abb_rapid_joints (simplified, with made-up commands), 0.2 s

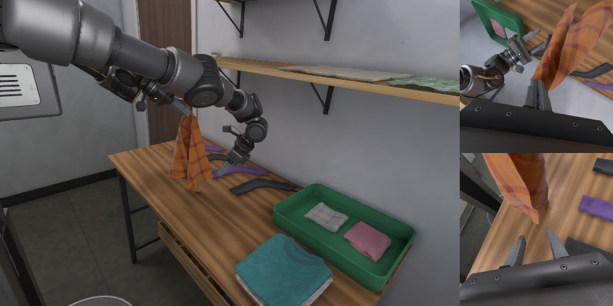R joints 74 -5 -133 22 -52 62 5, 582 -78 153, -35 41 -84, 76 65 0, 44. L joints 52 17 -86 130 30 -102 -104, 479 8 360, 73 -23 -64, -3 93 -37, 2. Torso joints 934. Base. Camera 138 -744 585, 53 74 -41, 83 -56 5
T_ROB_R: MoveAbsJ [74.0,-5.3,-133.1,22.1,-52.4,61.9,4.9], v10, fine, tool0;
T_ROB_R: g_MoveTo 44.4;
T_ROB_L: MoveAbsJ [52.4,16.9,-86.0,130.2,29.8,-101.7,-104.5], v10, fine, tool0;
T_ROB_L: g_MoveTo 1.8;
Set_torso [933.8];
Set_base [0.0,0.0,0.0];

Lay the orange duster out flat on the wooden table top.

T_ROB_R: MoveAbsJ [73.7,-5.4,-133.2,22.0,-52.1,61.9,5.1], v10, fine, tool0;
T_ROB_L: g_MoveTo 0.1;
